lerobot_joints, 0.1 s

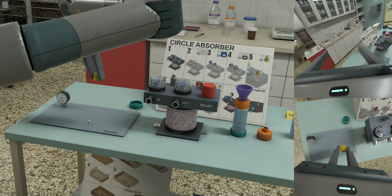R joints 105 44 -98 122 -100 85 87, 596 -214 196, 35 -6 -93, -17 -98 0, 27. L joints 57 35 -10 138 -124 89 19, 601 183 443, 83 -52 -20, -55 -82 -17, 128. Torso joints 675. Base. Camera -390 -825 575, 85 37 -37, 41 -91 3
{"right_j1.pos": 105.4, "right_j2.pos": 44.4, "right_j3.pos": -98.1, "right_j4.pos": 121.5, "right_j5.pos": -100.4, "right_j6.pos": 85.4, "right_j7.pos": 87.4, "right_grip.pos": 21, "left_j1.pos": 56.7, "left_j2.pos": 35.4, "left_j3.pos": -9.8, "left_j4.pos": 138.2, "left_j5.pos": -124.5, "left_j6.pos": 88.5, "left_j7.pos": 19.4, "left_grip.pos": 100, "t1.pos": 674.6, "forward.pos": 0.0, "left.pos": 0.0, "turn_left.pos": 0.0}

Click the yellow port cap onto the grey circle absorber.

{"right_j1.pos": 107.1, "right_j2.pos": 49.7, "right_j3.pos": -97.4, "right_j4.pos": 115.1, "right_j5.pos": -98.5, "right_j6.pos": 86.3, "right_j7.pos": 78.3, "right_grip.pos": 13, "left_j1.pos": 56.7, "left_j2.pos": 35.4, "left_j3.pos": -9.9, "left_j4.pos": 138.1, "left_j5.pos": -124.5, "left_j6.pos": 88.6, "left_j7.pos": 19.4, "left_grip.pos": 100, "t1.pos": 674.5, "forward.pos": -0.1, "left.pos": 0.0, "turn_left.pos": 0.0}
